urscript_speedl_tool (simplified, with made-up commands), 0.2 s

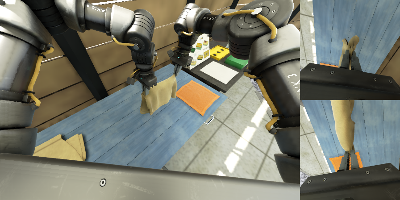R 160 387 507, -10 99 -9, -64 0 77, 6. L -23 387 356, 0 100 0, -64 0 77, 7. Base. Head 5 52. Camera 1511, 0 79 61, 100 0 0

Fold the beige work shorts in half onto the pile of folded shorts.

right: speedl(in_tool([0.000, 0.000, 0.000, 0.00, 0.00, 0.00]), a=5)
right: rq_move(245)
left: speedl(in_tool([0.000, 0.000, 0.000, 0.00, 0.00, 0.00]), a=5)
left: rq_move(253)
set_base([0.000, 0.000, 0.00])
set_head([0.00, 0.00])
